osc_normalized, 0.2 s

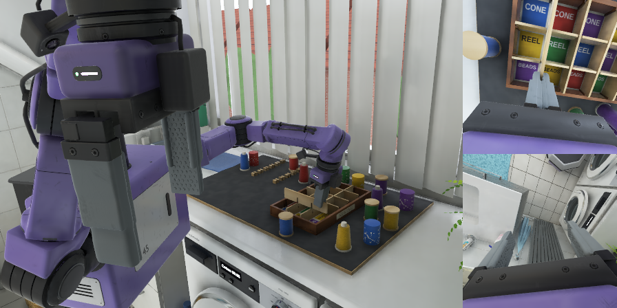R 403 -409 494, 0 0 -100, 0 100 0, 94. L 441 420 87, -18 11 -98, 52 86 0, 3. Base. Camera 546 -631 622, -32 89 -33, 95 31 -7

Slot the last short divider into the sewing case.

[0.000, 0.000, 0.000, 0.000, 0.000, 0.000, -1.00, -0.001, 0.001, -0.057, 0.000, 0.000, 0.000, 1.00, 0.000, 0.000, 0.000]
